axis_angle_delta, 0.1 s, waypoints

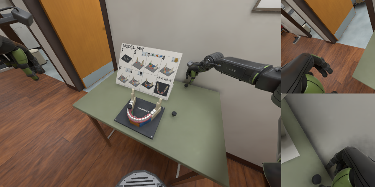R 657 -372 937, 0 0 -100, 100 0 0, 25, tips 15 19 124, 15 75 126, 6 43 74, -10 40 66, -22 39 59. L 433 370 1156, 2 1 -100, -86 -50 -2, 40, tips 15 -19 125, 24 -74 126, 6 -74 125, -10 -40 66, -22 -39 59. Base. Head -3 44. Camera 104 -4 1354, 72 -3 -70, -5 -100 0

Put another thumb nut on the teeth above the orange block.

right position: 0.0 0.0 -0.7; rotation: -0.36 -0.34 -0.87 0.6; gripper: 2.1; thumb: 0.0 0.5 -0.1; index: 0.0 -0.5 -0.1; middle: 0.1 0.0 -0.1; ring: 0.0 0.0 -0.1; little: 0.0 0.0 0.0
left position: 0.0 -0.1 0.0; rotation: -0.24 0.32 -0.92 0.9; thumb: 0.0 0.0 0.0; index: 0.0 0.0 0.0; middle: 0.0 -0.1 0.1; ring: 0.0 0.0 0.0; little: 0.0 0.0 0.0
base: 0.0 0.0 0.0
